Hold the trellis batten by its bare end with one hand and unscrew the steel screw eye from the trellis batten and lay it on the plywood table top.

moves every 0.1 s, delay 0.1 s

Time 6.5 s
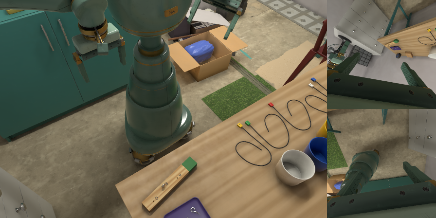C553 R457620376501600499419500441110e384555379 L533605404458559431590516459110e603588494

hold
R504498497499500498500 L500498499501499501500
R510496492497500495500 L500497498503497502493
R520492483494500489500 L500494495505494505500
R531488474490500483497 L499490491508490508494
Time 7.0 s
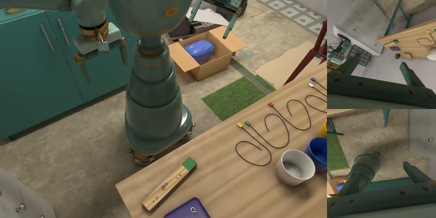C553 R459619374506600497419502441110e385555378 L533604404459560432590520462103e603588493

R542483466487500477500 L499487488511487510500
R551478460484501472500 L499485486513484512493
R554474456482500469500 L499484486513482513500
R554471456482499469496 L499483486513482513493
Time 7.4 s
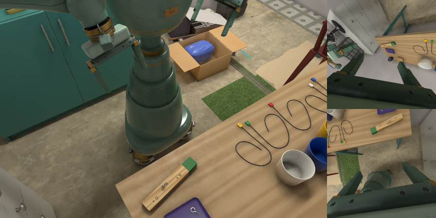C553 R477611359538590478422517439107e385555378 L532599398462565434591539486090e602586484

R551466458481496469500 L499483486513482513500
R549460461479494470497 L499483485513482513494
R545454465477491471500 L499483485513481512500
R541449470476487473496 L499483486513480512493
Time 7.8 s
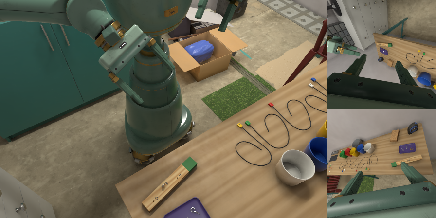C553 R498597341572558461437529428100e387561377 L532592392467570437582555518077e600581472

R536448477474484476500 L499483486512480512500
R532449483473481478496 L499484486511480512494
R525458490476483483500 L499486488509483510500e493485481
R515472496482487489500 L500490492507488506500
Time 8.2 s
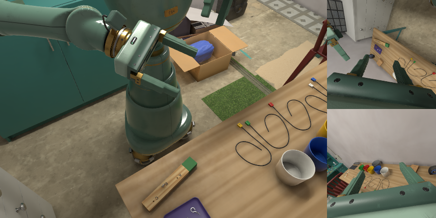C553 R512576333593517468465515408092e392567375 L531585386472576441562562549064e598573462

R509484500488490494500 L500493495505492504500
R506487500490492496500 L499494496503493504500
R505487500490493496500 L499494496503493504500
R506488501489491497495 L500494495504493504493
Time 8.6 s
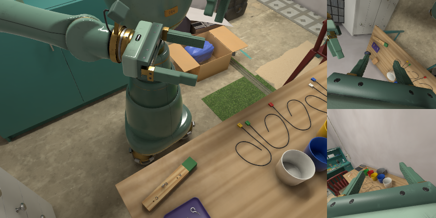C553 R517569332598504479479500402092e395557370 L531582383474578443550562560064e596568457

R508489504485486498500 L500491492505489505500
R509491507478479500491 L499487489508484508491
R507499508475475504500 L499484487509480509500
R503509506475473510494 L499483486509478510493
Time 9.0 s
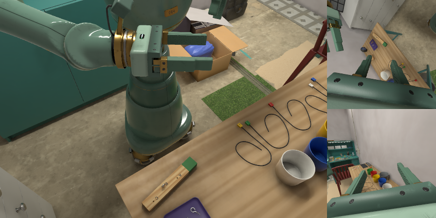C553 R520565334600500502502474403082e400550365 L531578379477581446532559574051e595563453

R497518501477473516500 L499483485509478510500
R489524494479475522494 L499483486509478510494
R480525486482479528500 L499482486509477509500
R471523478486483532493 L499482486508477509493
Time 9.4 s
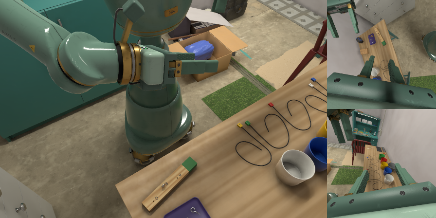C553 R517573333589530533544453424070e411543360 L531571373482585450497550586038e590552446

R463514471491489536500 L499483486508477508500e484477487
R458503468495495538495e534472496 L499483486507477508495
R458492469498501535500e531477498 L499483487506478507500
R461486473500505531500e528485499 L500486489506480506500
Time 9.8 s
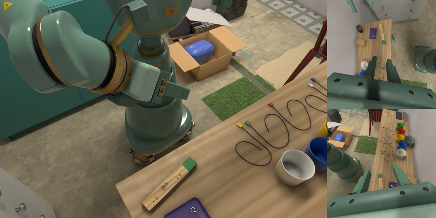C553 R501577321558573538572476435058e424531357 L530564367487588455463538585026e584541441

R470483480501506524500e524488501 L500489492504485505500
R480485488501505516500e517493501 L499492495502490503500
R490491495501503509500 L499495497501494502500
hold
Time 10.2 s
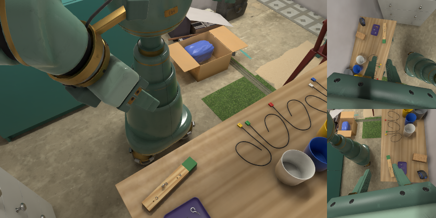C553 R489571313537586535570499429058e433526357 L530560364491590458444530577026e579535438

R500500501
L500500501
hold
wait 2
R500500502 L500499501
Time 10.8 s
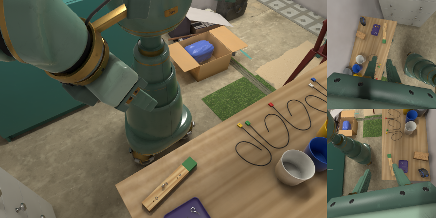C553 R489571313536587535570500429058e435525357 L530559363490590458443530577026e579534438

hold
hold
hold
R500501500 L500501501
R500504500e499505500 L500504500e500501501
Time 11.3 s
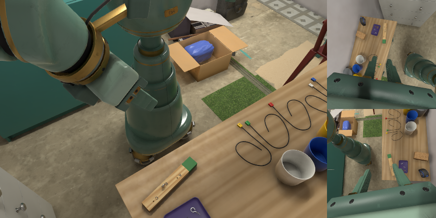C553 R489571313536587535570500429058e434525357 L530559363490590458443530577026e579534438

R500508500e498511499 L500508500e501504501
R500512500e497516499 L500512500e502509499
R501516500e497519498 L500515500e503513499
R500520501e496522497 L501520501e503516499
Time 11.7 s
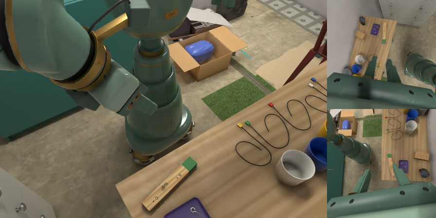C553 R489574313536587535570500429058e434529356 L530563363491590458443530577026e579536438

R500523501e495524497 L501523501e504519498
R500526500e495526497 L500527501501500500500e504522498
R501526500e495526497 L500526500e504522497
R500524501e495525497 L500523500e504521497
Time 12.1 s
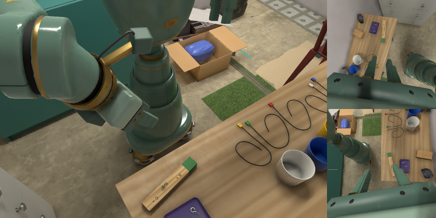C553 R489584313536587535570500429058e432539355 L530573363491590458443529577026e581544438

R500522501e495524497 L500522500e504521497
R500521501e496524497 L499522501e504520497
R500521500e496524497 L500522501e504520497
R500522500e496524496 L500522500e505520497
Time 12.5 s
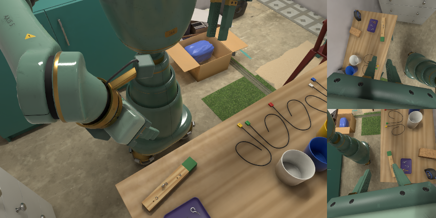C553 R489594313535587535570500429058e430550354 L530583363490591459443529577026e582553436

R500522500e496524496 L500522500e505520497
R500521501e496524496 L500521501e505520497
R500522501e496525496 L500521501e505520496
R500523501e496526496 L500523501e505521496
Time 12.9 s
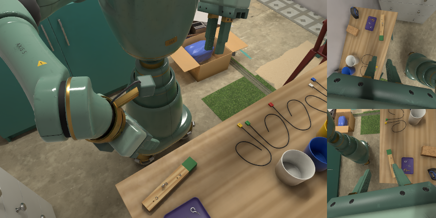C553 R489604313536587535570500429058e428560352 L530592363490591459443529577026e584561435

R499524500e496527496 L500524500e505521495
R500523500501500500500e496527496 L500523500e506522496
R500522501e497526496 L500522500e505520495
R500522501e496526496 L500522501e506520496
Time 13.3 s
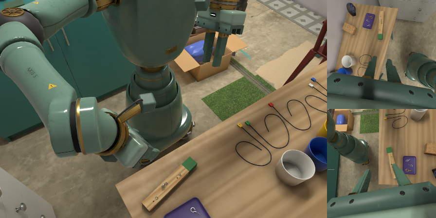C553 R489614312536586535570500429058e426571351 L530602363490591459443529577026e586570433

R500522500e496526496 L500522501e506520496
R500521501e496525496 L500522501e505519495
R500521501e496525496 L500521500e505519495
R500520500e496524496 L500520500e505518495
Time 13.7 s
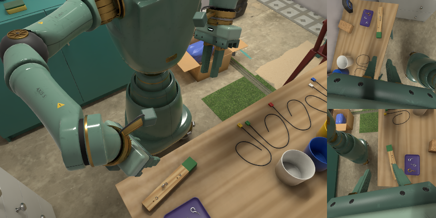C553 R490623313536586536570501429058e424582349 L530611363490591459443529577026e589578431

R500522501e496526496 L500521501e506519495
R500521501e496527496 L500522501e506519495
R500520501e496526496 L500521501e505518495
R500517501e497522496 L499518501e505515495
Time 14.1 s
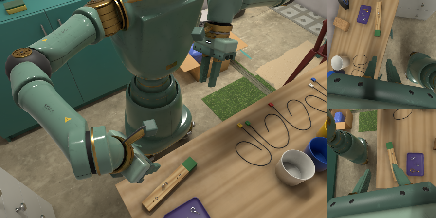C553 R490632313536586536570501429058e422592347 L531621363490591459443529577026e591586429

R499519501e496525496 L499519501e505516495
R499520501e497527496 L500520501e505517494
R500520500e497526496 L500519500e505516495
R500518501e497525496 L500519501e505514495
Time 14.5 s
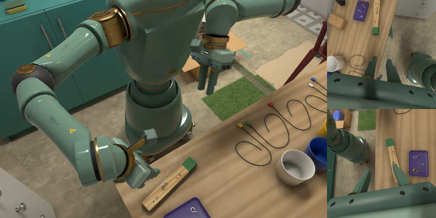C553 R489641313535586536570501429058e421603346 L530629363490591459443529577026e593593427

R500518501e497527496 L499519501e505514495
R499517501e497527496 L500518501e505514495
R499513501500500500500e497524496 L499513501e504511496
R499509502499500500500e498519497 L499509502
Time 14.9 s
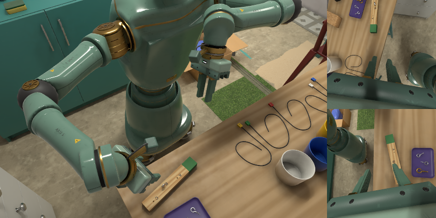C553 R489648313536586536570501429058e420614344 L530637363490591459443529577026e595599425

R500505502e498513499 L499505502
R500501501e500506499 Le499497501
R499500501
hold
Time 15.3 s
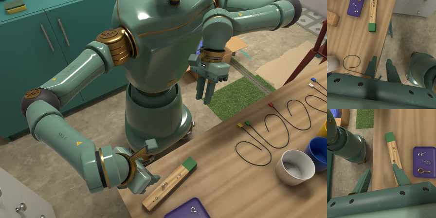C553 R489651313536587535570500428058e419620343 L530639363490591459443529577026e595600424

hold
hold
R500501493
R500503484
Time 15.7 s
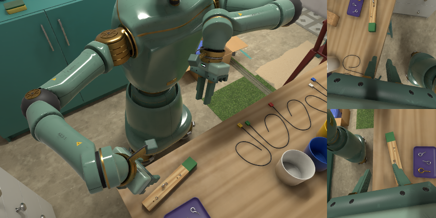C553 R489651313536587535570500429058e419620343 L530639363490591459443529577026e595600424

R501506473
R501508466
R501507470
R501504479
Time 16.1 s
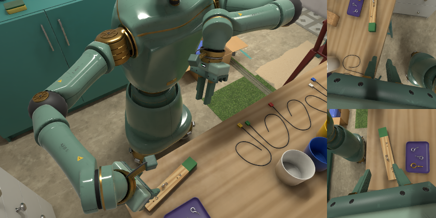C553 R489653303536586535570500429058e426619340 L530639363490591459443529577026e595600424

R500502489
hold
hold
hold
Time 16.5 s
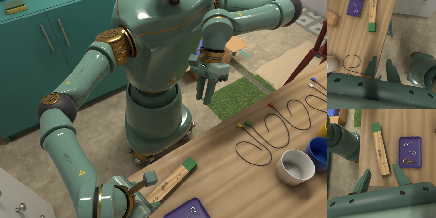C553 R489654297536587535570500429058e432618338 L530639363490591459443529577026e595600424

R500503499503501497496
R500507499506501493490
R500512498510500489500
R499516498513500486496
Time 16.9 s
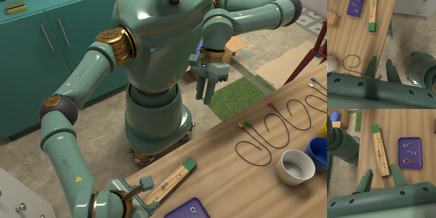C553 R489656296541582540570500428048e432620338 L530639363490591459443529577026e595600424

R500519499513500487500
R501520500511501489500
R502519502507500493500
R503517503
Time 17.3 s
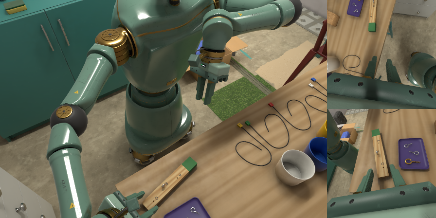C553 R490664296555565552569500428044e437626336 L530639363490591459443529577026e595600424

R502511503
R501505502
R500502501
hold
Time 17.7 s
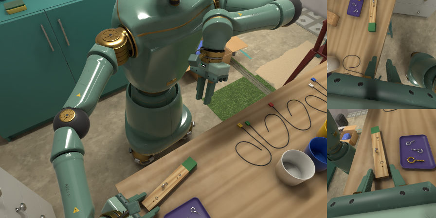C553 R491669297555564554570500428044e438630336 L530639363490591459443529577026e595600424

hold
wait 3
R499498500 L500499501
hold
hold
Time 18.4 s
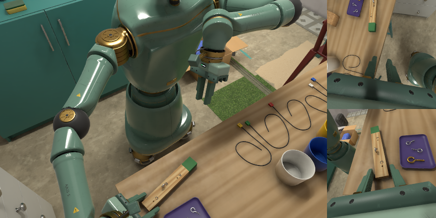C553 R490668296555564553570500428044e438630336 L530639363490591459443529577026e595600424

hold
R500500501500500500460
R500500501500500500460
R500499500500500500460
R500499500500500500490
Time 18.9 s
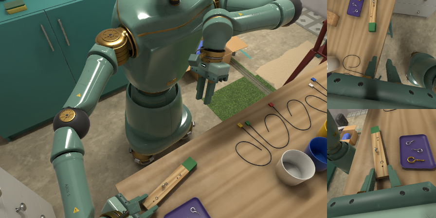C553 R491669296555564553570500428032e438630336 L530639363490591459443529577026e595600424

R500497501500500500490 L499499499
R500494502499501500490 L499498497
R502488504 L499497494
R506481508498501500500 L499496490
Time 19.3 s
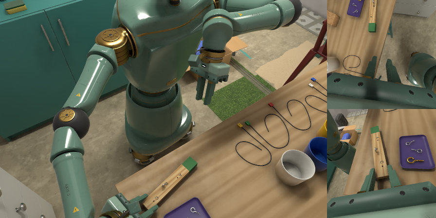C553 R491668296555565553569500428031e437629336 L530639363490591459443529577026e595600424

R511474513495502500500 L499495485499500500500
R517468519492503500500 L499494481
R522467526490504501500 L498493480
R527469532488505501500 L499493480
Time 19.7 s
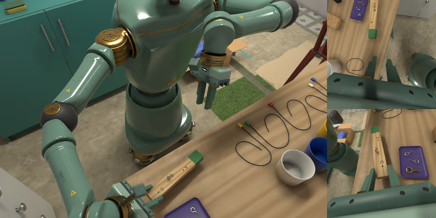C553 R495658301556569546567495426031e428626339 L530637357490590458443529577026e592600421

R530473535486506501500 L498493480
R531478537485506501500 L498493479
R530483536486505501500e491492505 L499494480
R526488531488504501500 L499494483
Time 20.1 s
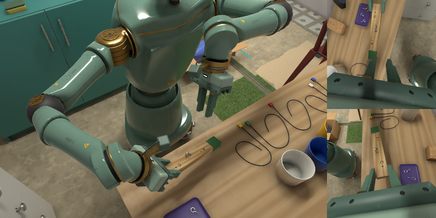C553 R507647315557578526561482423031e420624342 L529635348490591459443529577026e586601418

R521492524491503500500 L499495487
R515494518494503500500 L499496491
R508496511496502500500 L500498495
R503498505 L500498498
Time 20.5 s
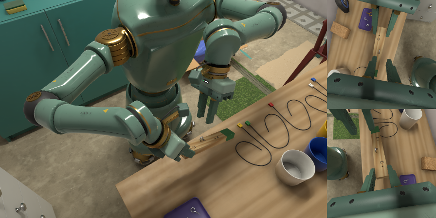C553 R516644325557581512557471423031e420621343 L529633342490591459443529577026e581601416

hold
hold
hold
hold
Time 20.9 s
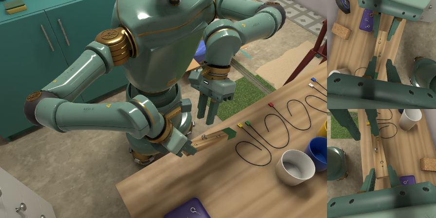C553 R517643326557582510556470423031e420621342 L529633341490590458443530577026e581601415

L500505498
L500512495500499499500
L501520491
L501523489500498499500
L500521490
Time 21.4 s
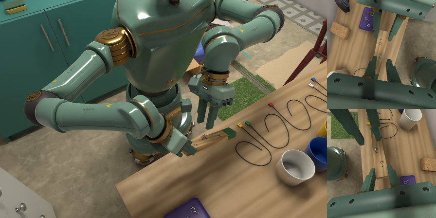C553 R517644326557582510556470423031e420621342 L529638339492590458443530576026e580604414

L499516493
L499511496
L499507498
hold
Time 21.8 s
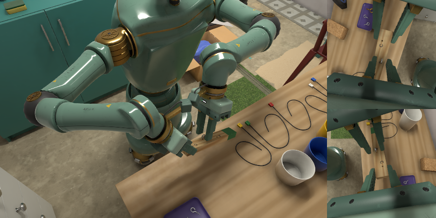C553 R517644326557582510556470423031e420621342 L529645335492591458442530576026e578609412

hold
hold
hold
L500500500500500501474
L499500500501497502500
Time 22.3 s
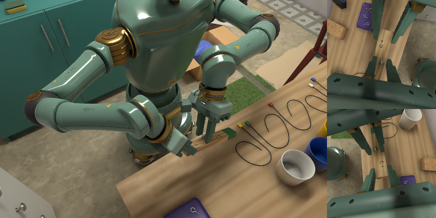C553 R517644326557582510556470423031e420621342 L529646335492590458442530576026e578609412

L499500500502480510500
L499499501503462517500
L500499501504453521500
L500499501504451522500
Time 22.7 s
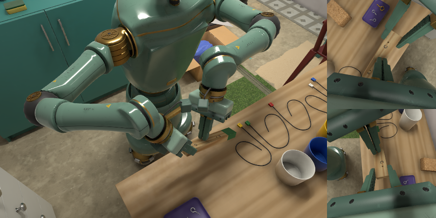C553 R517643326557582510557470423031e420621342 L529646335492591459415516551002e578608412

L500500500504450523500
L500500500504451523500
L500499501504451522500
L500499501504454520500
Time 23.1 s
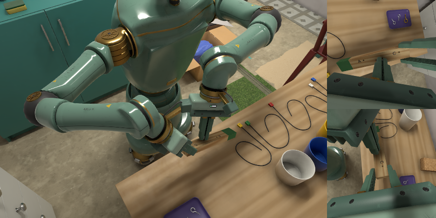C553 R517644326557582510556470423031e420621342 L529646335491591459403483482002e578604414

L500499501502470513500
L500500500500488505520
hold
hold
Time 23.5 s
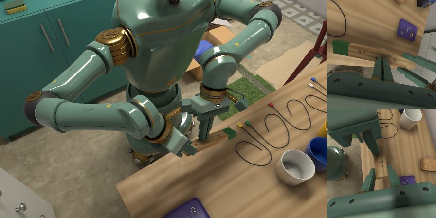C553 R517644326557582510556470423031e420621342 L529646335491591459419469450017e577601414

hold
L500499501500504498500e499497501
L500499501498522490500
L499499501496543480500
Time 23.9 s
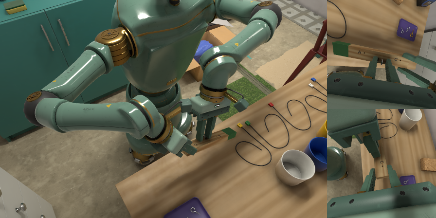C553 R517643326557582510556470423031e420621342 L529646335492591459416471454023e577600415

L500499501495554475500
L500499500495556474500
L500499500495556474500
L499499501495556474500
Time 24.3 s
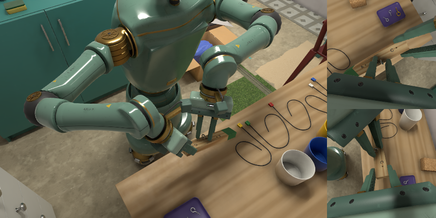C553 R517644326557582510556470423031e420621342 L529646335492591458404504528023e578605413

L499499501495556474500
L499499500495556474500
L500499500495556474500
L500499500495555474500
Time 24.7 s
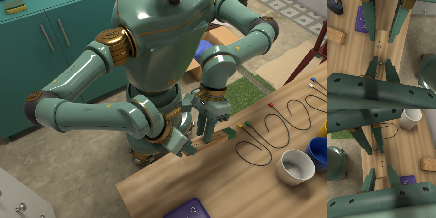C553 R517644326557582510556470423031e420621342 L529646335492591458462536585023e578611412

L500500501495556474500e499507498
L500500501495556474500
L500499501495556475500
L499499501496552476478
